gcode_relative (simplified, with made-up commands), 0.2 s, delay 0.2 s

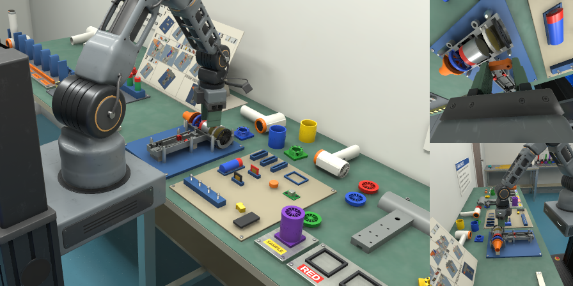R 498 68 101, 0 0 -100, -44 -90 0, 38. Base. Camera -519 -899 787, 64 60 -48, 70 -72 4

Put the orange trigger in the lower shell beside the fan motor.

G91 G1 X-3.3 Y19.6 Z-13.9 A-0.1 B-0.1 C6.0 S34.7
